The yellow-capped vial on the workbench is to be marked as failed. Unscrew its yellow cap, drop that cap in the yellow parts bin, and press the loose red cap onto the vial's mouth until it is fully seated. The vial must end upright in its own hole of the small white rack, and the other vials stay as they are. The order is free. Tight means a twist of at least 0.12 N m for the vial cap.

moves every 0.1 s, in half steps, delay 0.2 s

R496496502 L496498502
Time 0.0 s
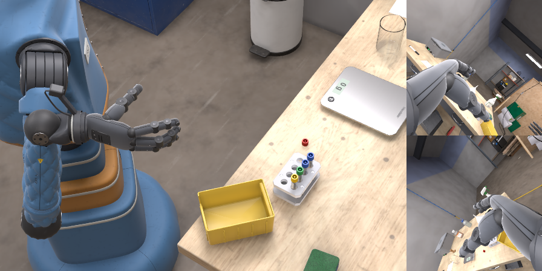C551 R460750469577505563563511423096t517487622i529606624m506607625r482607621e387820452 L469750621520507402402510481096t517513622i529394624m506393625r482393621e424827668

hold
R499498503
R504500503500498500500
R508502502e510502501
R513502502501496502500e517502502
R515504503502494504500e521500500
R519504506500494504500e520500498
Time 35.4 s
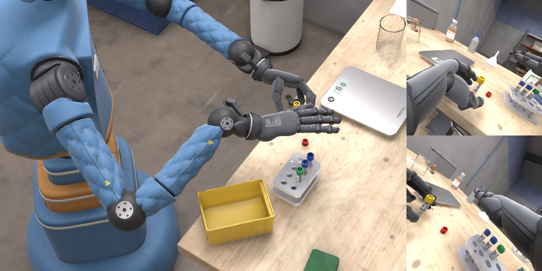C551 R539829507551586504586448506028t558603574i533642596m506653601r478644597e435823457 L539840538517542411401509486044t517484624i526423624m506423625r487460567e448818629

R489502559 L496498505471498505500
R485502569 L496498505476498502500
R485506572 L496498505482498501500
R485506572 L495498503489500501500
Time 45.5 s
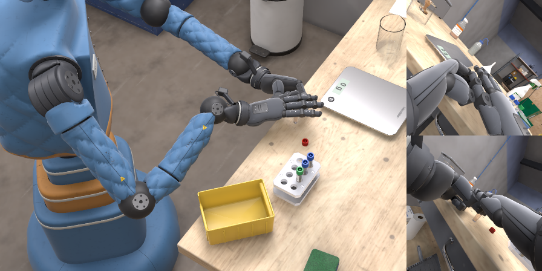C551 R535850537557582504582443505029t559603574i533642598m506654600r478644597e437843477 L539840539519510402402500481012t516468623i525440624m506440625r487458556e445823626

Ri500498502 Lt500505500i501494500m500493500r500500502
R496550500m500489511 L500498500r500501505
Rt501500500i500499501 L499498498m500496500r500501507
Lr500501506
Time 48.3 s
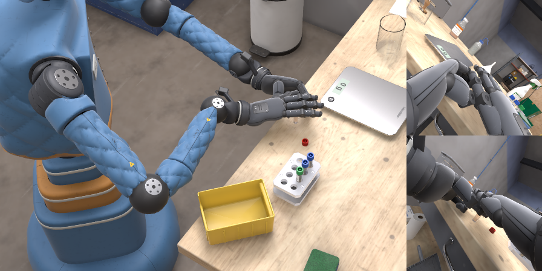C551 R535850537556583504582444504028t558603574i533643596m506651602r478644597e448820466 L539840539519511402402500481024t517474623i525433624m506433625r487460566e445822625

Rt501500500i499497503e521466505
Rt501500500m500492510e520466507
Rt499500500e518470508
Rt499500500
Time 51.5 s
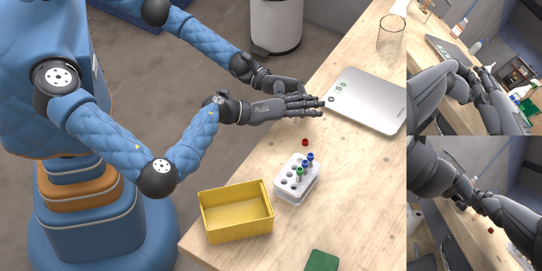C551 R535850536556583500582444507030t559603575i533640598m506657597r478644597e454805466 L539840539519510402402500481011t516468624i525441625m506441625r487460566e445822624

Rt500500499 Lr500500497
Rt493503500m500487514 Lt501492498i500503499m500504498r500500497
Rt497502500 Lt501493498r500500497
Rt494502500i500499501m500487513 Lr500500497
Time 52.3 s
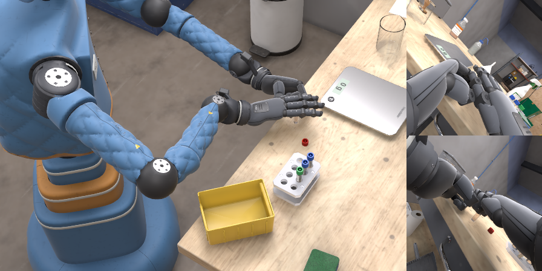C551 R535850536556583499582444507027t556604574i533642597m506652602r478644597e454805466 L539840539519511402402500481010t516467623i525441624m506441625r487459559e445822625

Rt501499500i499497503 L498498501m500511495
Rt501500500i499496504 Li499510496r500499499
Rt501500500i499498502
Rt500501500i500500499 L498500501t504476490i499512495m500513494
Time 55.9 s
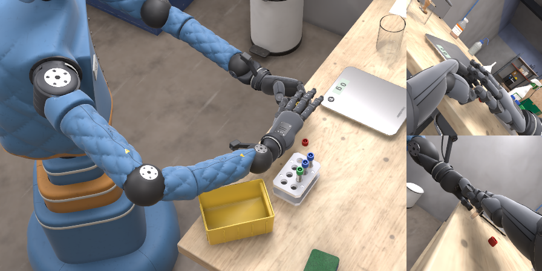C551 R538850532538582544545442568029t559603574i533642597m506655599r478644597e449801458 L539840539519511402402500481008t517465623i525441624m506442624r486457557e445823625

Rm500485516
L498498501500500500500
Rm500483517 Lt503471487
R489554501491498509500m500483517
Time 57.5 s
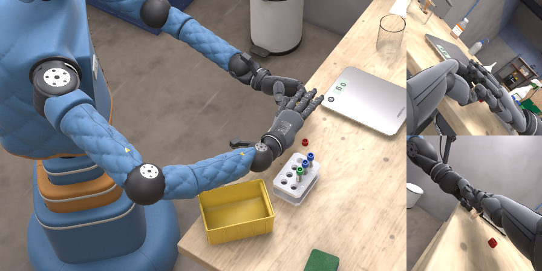C551 R538849533537582544546443568028t559603574i533643597m506652603r478644597e449800459 L539840538520511402402500480021t517472624i525434625m506435624r486457558e445823624

R490546503 Lr500500504
R489544504i500503496m500486513
Ri500502496
Ri500502496m500489510
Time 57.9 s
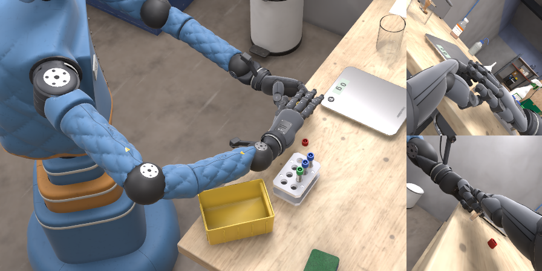C551 R538849533537582544546443568026t559603574i533641599m506650605r478644597e449799459 L539840538519511402402500480036t517480624i526427625m506427624r487460566e445823624

R489544501i500502495m500490510
Ri500502495
Ri500501496m500488511
Ri500500499m500489512
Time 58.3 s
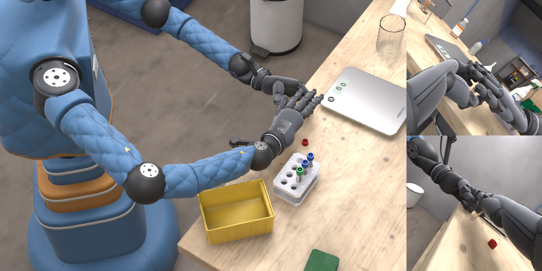C551 R538849533536582544546443568027t559603574i533642598m506650605r478644597e449799459 L539840538519511402402500480036t517480624i526427625m506427624r487460566e445823624

Ri500500501m500491509
Ri500501501m500489510 L497498504500502500500
Ri500500502m500489510
Ri500501500 L497498504
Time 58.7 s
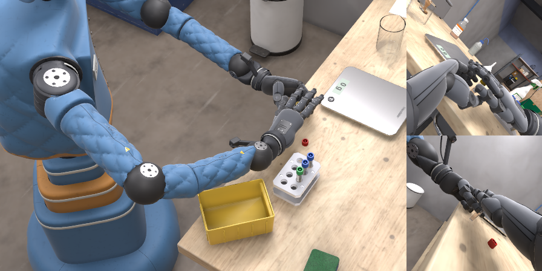C551 R538849533536582543546444568028t559603574i533643595m506652603r478644597e449799459 L539840538519511402402500480036t517480624i526427625m506427624r487460566e445823624

Ri500498502
Rm500490509
Rm500491509
Ri500499501
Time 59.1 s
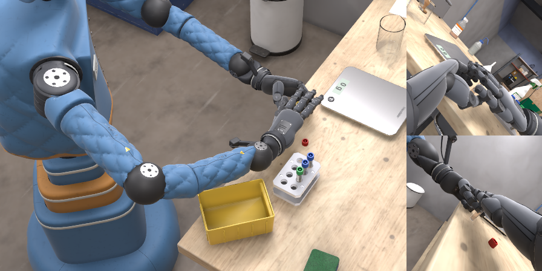C551 R538850533536583543546444569028t559603574i534644595m506650604r478644597e449799459 L539840539519511402402500481036t517480624i526427625m506427624r487460566e445823625

Ri500499501m500492509
Rm500491509
Ri500499501m500492509
Ri500500501
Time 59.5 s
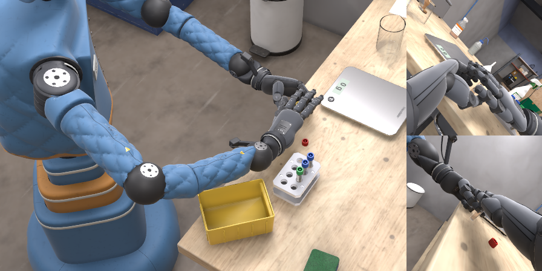C551 R538850533536583543546444569028t559603574i533642597m506652602r478644597e449799459 L539840539519511402402500481036t517480624i526427625m506427624r487460566e445823625

Rm500492509
Rm500491510
Ri500500499
hold
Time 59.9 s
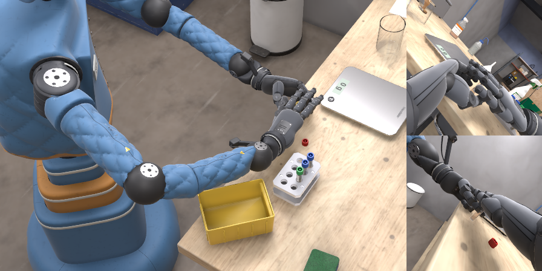C551 R538850533536583543546444569029t559603574i533643597m506654601r478644597e449799459 L539840539519511402402500481036t517480624i526427625m506427624r487460566e445823625

Ri500499500
Rm500490511
Ri500499502
Ri500499502m500489512
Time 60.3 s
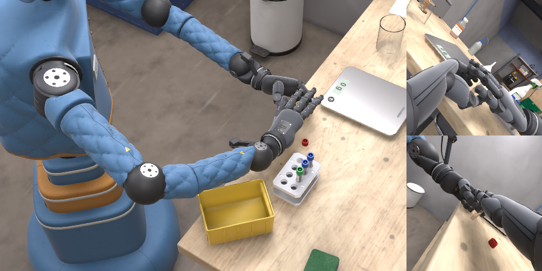C551 R538850533536583543546444569029t559603574i533642596m506654600r478644597e449799459 L539840539519511402402500481036t517480624i526427625m506427624r487460566e445823625

hold
Ri500501500
Ri500501499
Ri500501499
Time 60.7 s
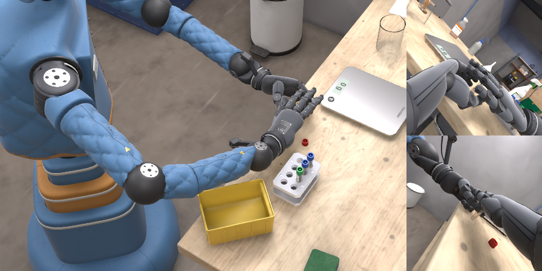C551 R538850533536582543546444569028t559603574i533641598m506654600r478644597e449799459 L539840539519511402402500481036t517480624i526427625m506427624r487460566e445823625

hold
Ri500501499m500489512
hold
Rm500489512
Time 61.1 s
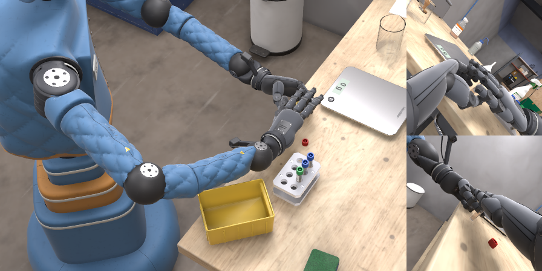C551 R538850533536582543546444569029t559603574i533643596m506654601r478644597e449799459 L539840539519511402402500481036t517480624i526427625m506427624r487460566e445823625

Rm500489511 L498498501
R490540503i500499501
R489534504m500488512
R489528506i500499500m500489511
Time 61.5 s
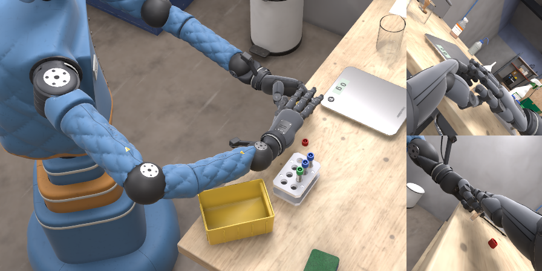C551 R538849533536582543546444569029t559603574i533644595m506653601r478644597e449799459 L539840539519511402402500481036t517480624i526427625m506427624r487460566e445823625

R489524504i500501499m500488512
R490522503i500500499m500489511
R492518502m500492509
R495516503m500493507
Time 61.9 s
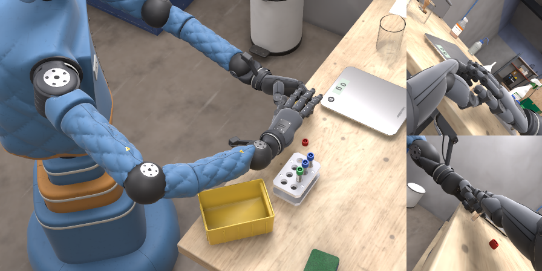C551 R537849534536583543546444569028t559603574i533643596m506650604r478644597e449798458 L539840538519511402402500481036t517480624i526427625m506427624r487460566e445823625

R494514501m500494507
R494510501i500500501m500493507
R494508501
R495506503m500493506
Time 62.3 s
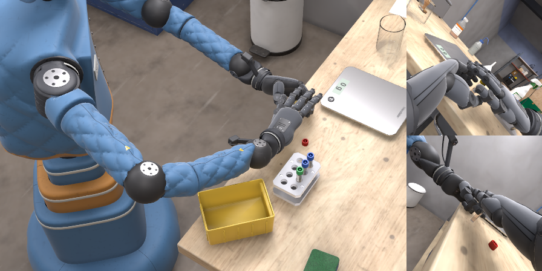C551 R537849534535583543546445569027t559603574i533643596m506649606r478644597e449797458 L540840538519511402402500481036t517480624i526427625m506427624r487460566e445823625

R496502502
R496496502m500497503
R496486502m500499501
R496476502m500501500
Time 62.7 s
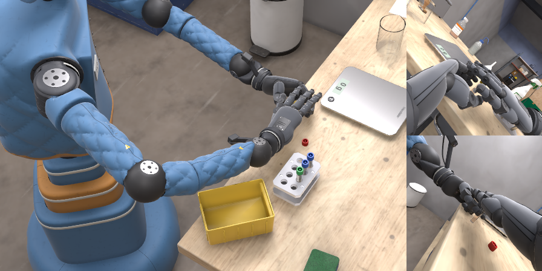C551 R537848534534584542547446570025t559603574i533643597m506645609r478644597e449795458 L540841538519511402402499481036t517480624i526427625m506427624r487460566e445823625

R499468503m500504496
R499468503m500507493
R499470503m500505493
R496478502
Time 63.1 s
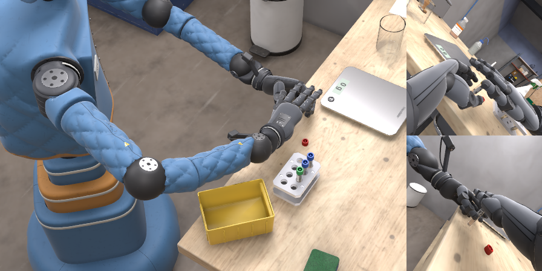C551 R537843534534585541547447570026t559603574i533643597m506647608r478644597e449791458 L540840538519511402402500481036t517480624i526427625m506427624r487460566e445823625

Rm500500499
Rm500499500
Rm500504495
hold
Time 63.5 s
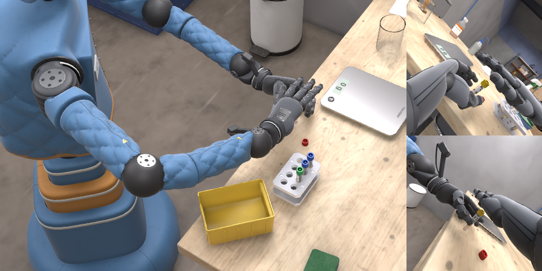C551 R536840534534585541547447570026t559603574i533643597m506648607r478644597e449789457 L540840538519511402402500481036t517480624i526427625m506427624r487460566e445823625

hold
R496496502500510500500 L489496506499500498500t500496500i500503500m500503500
R494498506501522502500m500499500 L487494509i500502500m500501500
R492498507502530504500 L489496508499500498500t501486497i499507499m500506498r500500498
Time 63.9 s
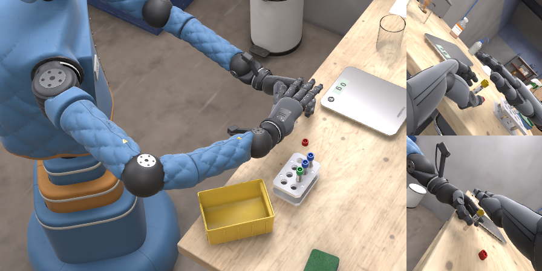C551 R536840534534585541547447570027t559603574i533643597m506650605r478644597e449789457 L540840538519511402402500481036t517480624i526427625m506427624r487460566e445823625

R492498507502534504500m500504495 Lt500499500i500501500m500501500r500500501
R491498505502536504500m500506493 Lt501491498i500505499m500505499r500500499
R490498507499536503500 Lt499504501i500500501m500500501r500500501
R491500509499536503500 Lt500498500i500502500m500501500
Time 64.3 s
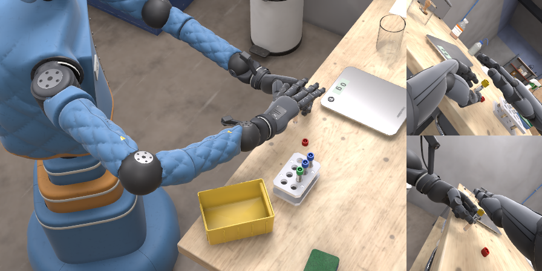C551 R536840535541585534564447556026t559603574i533643597m506649607r478644597e448783457 L539840540519510402402500481024t517472623i525432624m506431624r487460566e444825627

R493502508501536502500m500499500 Lt499505501i500499500m500499501
R495502507500536500500e518508516
R494502510500536500500m500503495
R494504510500536500500
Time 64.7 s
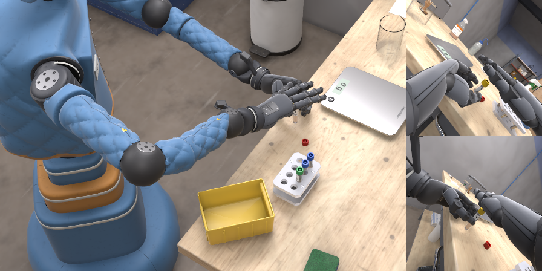C551 R535841535546586524577448538027t559603574i533643597m506649606r478644597e450781459 L539840540519510402402500481022t517471623i525433624m506432624r487460567e444825627

R494504510500534500500
R496504509500530500500
R495510507499526498500m500499500
R496514505499516498500m500503496e521508527
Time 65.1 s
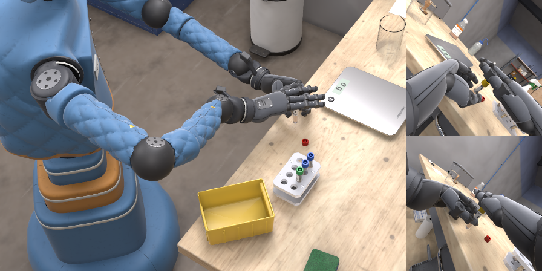C551 R534843537550586510585449513027t559603574i533643597m506650606r478644597e456783465 L539840540519510402402500481026t517474623i525432624m506432625r487460567e445825627

R497518504498506501500e514504517
R498510501
hold
R498498501
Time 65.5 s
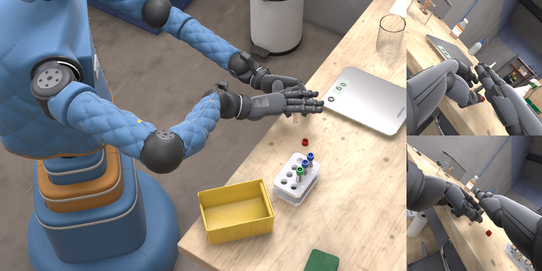C551 R534846537551586504586449505027t559603574i533643597m506649606r478644597e459784469 L539840539519510402402501481026t517474623i525432624m506432625r487460567e444825627

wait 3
L494494501
L492492502
hold
hold
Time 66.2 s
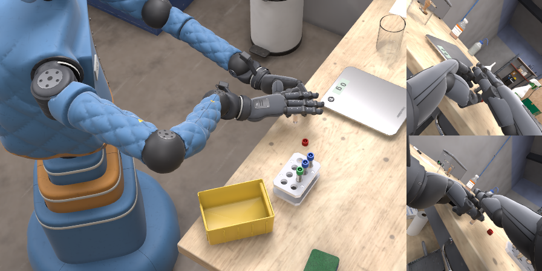C551 R534847537551586504586449505027t559603574i533643597m506650606r478644597e459784469 L539840539519510402402501481026t517474623i525432624m506432625r487460567e444826627

hold
hold
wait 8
Re500510500
Re496526493
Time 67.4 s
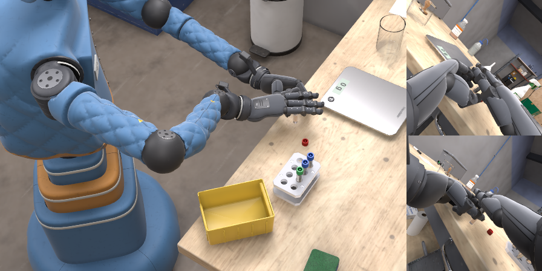C551 R534847537551586504586449505027t559603574i533643597m506650606r478644597e459784469 L538840540519510402402500481026t517474623i525432624m506432625r487460567e444826627

Re492538489
Re490542490
Re491540491 L494494501
Re492540493
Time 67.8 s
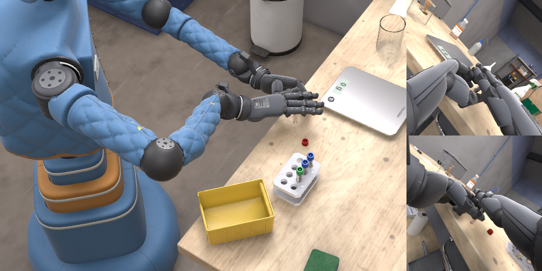C551 R534846537551586504586449505027t559603574i533643597m506650606r478644597e457791466 L539840540519510402402501481026t517474623i525432624m506432625r487460567e444826627

Re490540494
Re489540497
Re490540499
Re493532499
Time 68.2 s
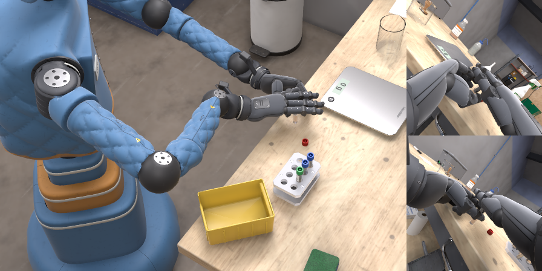C551 R534846537551586504586449505027t559603574i533643597m506650606r478644597e455800465 L538840540519510402402501481026t517474623i525432624m506432625r487460567e444826627

hold
hold
hold
hold
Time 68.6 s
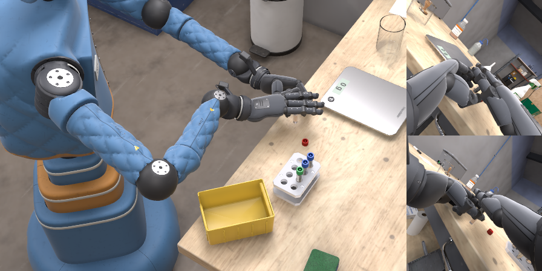C551 R534847537551586504586449505027t559603574i533643597m506650606r478644597e454804464 L538840539519510402402501481026t517474623i525432624m506432625r487460567e444826627

R498500501499500498500
R498502501497500499500 L496498502
R496506500496500500500 L498498501
R496506500496500500500
R496506502m500503495 L498496501
